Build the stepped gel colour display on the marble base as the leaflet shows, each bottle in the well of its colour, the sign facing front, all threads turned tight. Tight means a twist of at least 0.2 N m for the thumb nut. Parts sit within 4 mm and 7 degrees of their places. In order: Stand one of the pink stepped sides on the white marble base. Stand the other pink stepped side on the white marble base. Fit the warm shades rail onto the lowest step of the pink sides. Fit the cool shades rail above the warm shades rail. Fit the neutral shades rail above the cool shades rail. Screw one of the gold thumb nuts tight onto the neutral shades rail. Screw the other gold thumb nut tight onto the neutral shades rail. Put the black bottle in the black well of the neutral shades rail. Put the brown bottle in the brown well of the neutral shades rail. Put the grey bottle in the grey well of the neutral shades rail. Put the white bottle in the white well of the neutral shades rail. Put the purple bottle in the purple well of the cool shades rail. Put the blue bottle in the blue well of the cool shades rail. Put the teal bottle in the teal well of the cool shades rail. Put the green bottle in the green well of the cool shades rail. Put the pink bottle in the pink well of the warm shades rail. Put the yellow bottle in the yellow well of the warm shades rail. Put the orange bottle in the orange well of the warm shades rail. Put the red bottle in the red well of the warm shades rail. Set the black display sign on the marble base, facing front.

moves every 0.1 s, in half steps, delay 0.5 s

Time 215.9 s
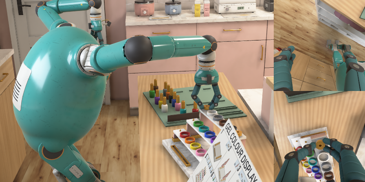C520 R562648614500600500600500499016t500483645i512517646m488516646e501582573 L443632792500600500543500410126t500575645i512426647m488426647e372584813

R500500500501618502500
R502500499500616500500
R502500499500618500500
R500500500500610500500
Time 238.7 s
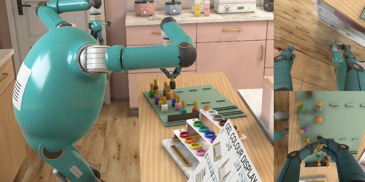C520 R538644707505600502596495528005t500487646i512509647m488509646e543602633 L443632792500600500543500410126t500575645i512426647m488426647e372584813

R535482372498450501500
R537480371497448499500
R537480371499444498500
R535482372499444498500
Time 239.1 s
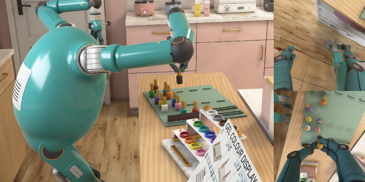C520 R544632682504600503587494549005t500487646i512509647m488509646e536593608 L443632792501600500543500410126t500575645i512426647m488426647e372584813

R534482370497444499500
R537480371498444501500
R537480371498446501500
R537482371497448499500
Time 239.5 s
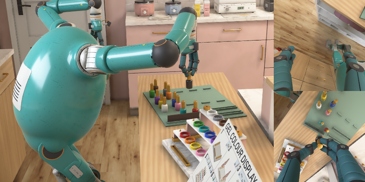C520 R552628654503600505564495577004t500487645i512509647m488509647e520589586 L443632792500600500543500410126t500575645i512426647m488426647e372584813

R537482371497450499500
R537482371497454499500
R537484371497460499500
R537490371497466499500
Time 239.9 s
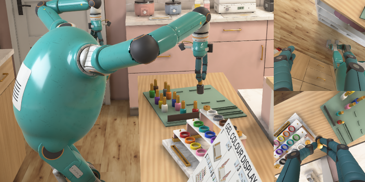C520 R559624626500600506528494596004t500487645i512509647m488509647e504581575 L443632792501600500543500410126t500575645i512426647m488426647e372584813

R535510379498476501500
R532530394498486501500
R521546428497492499500
R511550464
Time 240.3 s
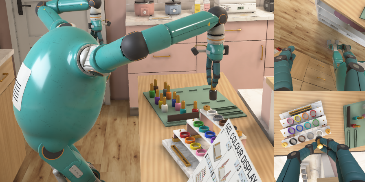C520 R567620598498600506492494599004t500487645i512509647m488509647e498579573 L443632792501600500543500410126t500575645i512426647m488426647e372584813

R505536488
R502522499
R501512502
R500508500
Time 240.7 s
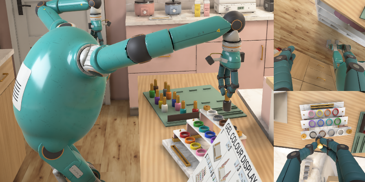C520 R573621572497600506474493596004t500487645i512509647m488509647e503582574 L443632792500600500543500410126t500575645i512426647m488426647e372584813

R500506500
R501506502
hold
hold
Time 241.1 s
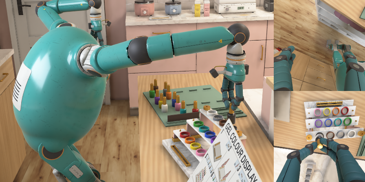C520 R575629567497600505473494596004t500487645i512509647m488509647e503583574 L443632792500600500543500410126t500575645i512426647m488426647e372584813

hold
hold
hold
R499502503
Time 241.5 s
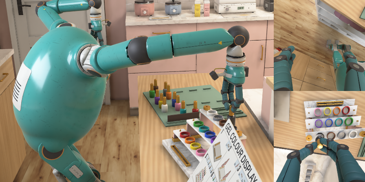C520 R575631567497600505473495596004t500487645i512509647m488509647e503583574 L443632792500600500543500410126t500575645i512426647m488426647e372584813

R500506504
R501508506498500501500
R501508506t500509496i500489495m500495498
R502510503498500501500
R500510500
R500512500
R499510498
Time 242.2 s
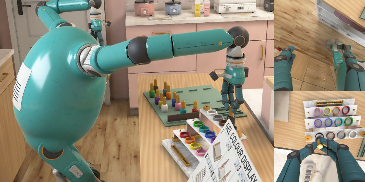C520 R575632568497600505473495596004t500487645i512509647m488509647e503582574 L443632792500600500543500410126t500575645i512426647m488426647e372584813

R500508500
R500506500
hold
hold
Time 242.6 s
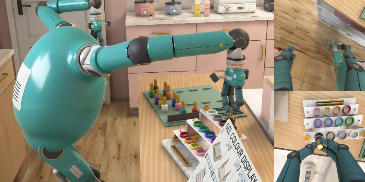C520 R575634569497600503473496596004t500487645i512509647m488509647e503583574 L443632792500600500543500410126t500575645i512426647m488426647e372584813

hold
Rt500505498i500495498m500498499
R500500500t500499500i500499500m500499500
Rt500499500i500502500m500502500
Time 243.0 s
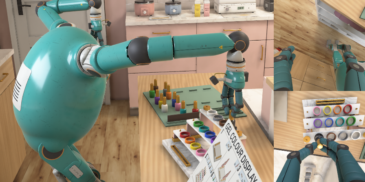C520 R575636569497600503473496596004t500487645i512509647m488509647e503583574 L443632792500600500543500410126t500575645i512426647m488426647e372584813

Rt500498500i500503500m500503500
R500498500t500497500i500504500m500504500
R500494500t500492500i500510500m500510500
R500486500t500488500i500514500m500515500
R499476503t500492500m500512500
R496458514m500507500
R491446533i500502500
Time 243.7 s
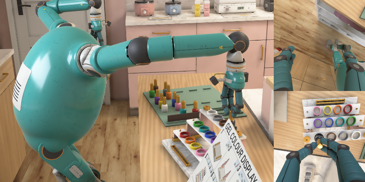C520 R575636569497600503473496596008t500485646i512511647m488510647e503583574 L443632792500600500543500410126t500575645i512426647m488426647e372584813

R478456570
R466480607
R458502625e476490491
R459516629503500501500e488496495
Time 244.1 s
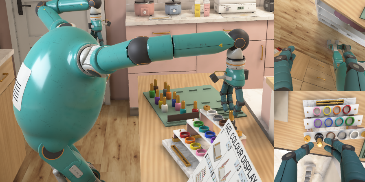C520 R575633569497600504473496596031t500475646i512523647m488523647e503583574 L443632792500600500543500410126t500575645i512426647m488426647e372584813

R460522631e497500499
R459526629
R459526629
R459526629503500501500
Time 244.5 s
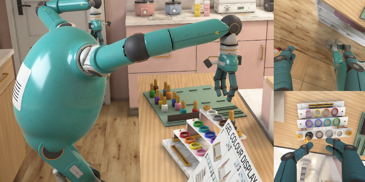C520 R571624583497600503473496596033t500474646i512525647m488525647e500579573 L443632792500600500543500410126t500575645i512426647m488426647e373584813

R459524629
R459524627
R461524626503500501500
R460524628e576540553
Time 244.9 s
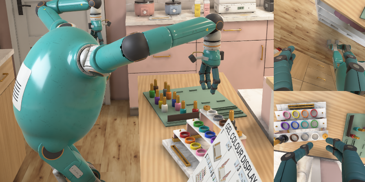C520 R562628610497600503473497596033t500474646i512525647m488525647e499579573 L443632792500600500543500410126t500575645i512426647m488426647e373584813

R460524628e579534570
R459522627502500499500e578540580
R461524626e575540595
R461524626503500501500
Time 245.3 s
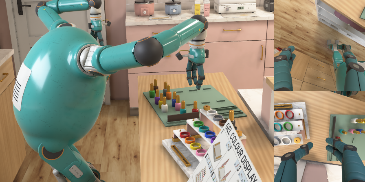C520 R554634638497600503473496596033t500474646i512525647m488525647e510586578 L443632792500600500543500410126t500575645i512426647m488426647e373584813

R460522628
R459524627
R461522626502500499500
R461524626
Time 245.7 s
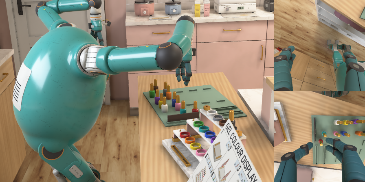C520 R545639666498600503473496596033t500474646i512525647m488525647e527594593 L443632792500600500543500410126t500575645i512426647m488426647e373584813

R461524626e511512625
R459524627
R461522626
R461524626
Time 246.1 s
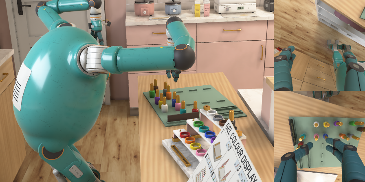C520 R537644693497600504473496596033t500474646i512525647m488525647e540602618 L443632792500600500543500410126t500575645i512426647m488426647e373584813

R467524611503498498500
R472524592
R484526557503500501500
R493524527
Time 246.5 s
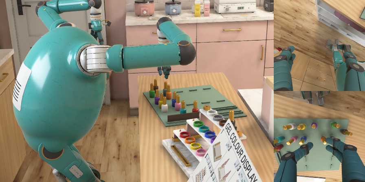C520 R528649721498600504473496596033t500474646i512525647m488525647e543605647 L443632792500600500543500410126t500575645i512426647m488426647e373584813

R499516507
R500506500
hold
hold
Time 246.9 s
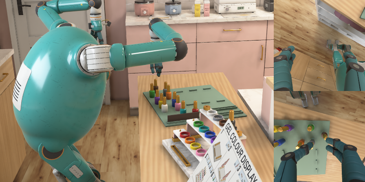C520 R520655745499600504472496596033t500474646i512525647m488525647e537608670 L443632792500600500543500410126t500575645i512426647m488426647e373584813

hold
R500508500t500506500i500494500m500494500
R500518500
R500530500t500506500i500494500
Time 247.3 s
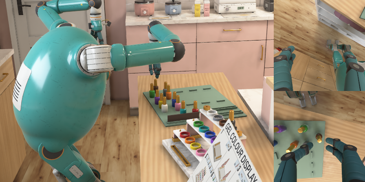C520 R519658748498600505472495596033t500474646i512525647m488525647e536610673 L443632792500600500543500410126t500575645i512426647m488426647e373584813

R502536499t500506500i500493500m500494500e501512497
R502530499t500506500i500494500m500494500
R502520499t500506500i500494500m500494500
R499510498t500506500i500493500m500494500
Rt500506500i500493500m500494500
